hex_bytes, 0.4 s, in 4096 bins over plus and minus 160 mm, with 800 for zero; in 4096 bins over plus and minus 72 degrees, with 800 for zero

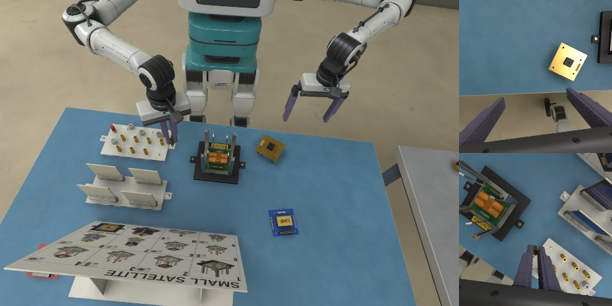R -129 643 427, 0 100 0, -92 0 -40, 10. L 307 614 518, 0 100 0, -100 0 -3, 128. Base. Camera 1603, 7 86 51, 100 -8 0

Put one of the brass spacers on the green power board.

94645E5AD7FB7FC70AFFF800800800800800800000800800800
